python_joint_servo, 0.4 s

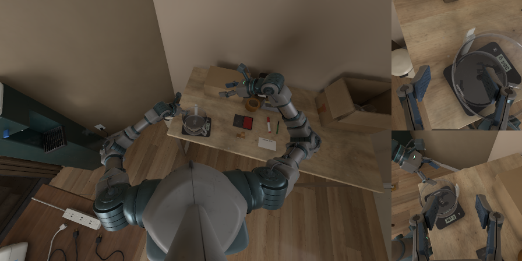R joints 47 58 -23 124 -94 73 1, 480 -206 1289, 50 60 -62, 77 -64 -1, 58. L joints 49 31 -59 106 -132 63 17, 540 17 1064, 45 -50 -74, -71 -70 4, 78. Torso joints 528. Base. Head -6 66. Camera 47 -10 1808, 40 -4 -92, -11 -99 0
right.servo_j([0.818, 1.020, -0.395, 2.155, -1.648, 1.276, 0.019])
right.gripper.move(0.058)
left.servo_j([0.847, 0.539, -1.023, 1.843, -2.311, 1.096, 0.302])
left.gripper.move(0.078)
torso.move(0.528)
base.move(0.000, 0.000, 0.000)
head.move(-0.112, 1.152)

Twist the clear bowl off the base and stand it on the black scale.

right.servo_j([0.817, 1.021, -0.393, 2.153, -1.645, 1.276, 0.017])
right.gripper.move(0.096)
left.servo_j([0.823, 0.746, -0.940, 2.126, -2.221, 1.179, 0.370])
left.gripper.move(0.096)
